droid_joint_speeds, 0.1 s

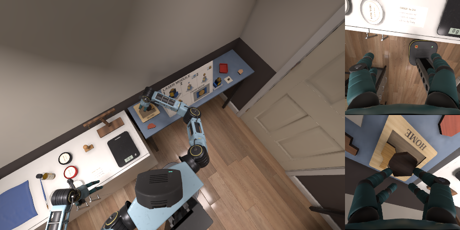R joints 58 38 -49 80 -117 87 90, 598 -227 97, 23 15 -96, -51 86 2, 41, tips 19 -28 131, 19 29 131, -19 20 130, -19 -20 130. L joints 29 113 -20 137 -68 83 -54, 309 336 213, 0 0 -100, 0 -100 0, 112, tips 19 66 131, 19 -66 131, -19 -66 131, -19 66 131. Torso joints 674. Base. Camera 72 -70 1206, 28 -23 -93, -63 -77 0

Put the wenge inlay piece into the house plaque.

[0.16, -0.48, -0.09, -1.01, -0.04, -0.38, -0.48, 0.77, 0.000, 0.000, 0.000, 0.000, 0.000, 0.000, 0.000, 0.000, 0.000, 0.000, 0.000, 0.000, 0.01, 0.01, -0.01, 0.01, 0.01, 0.00, 0.00, 0.00, 0.000, 0.000, 0.000, 0.000, 0.000, 0.000, 0.000, 0.000, 0.000, 0.000, 0.000, 0.000, 0.000, 0.000, 0.000, 0.00]
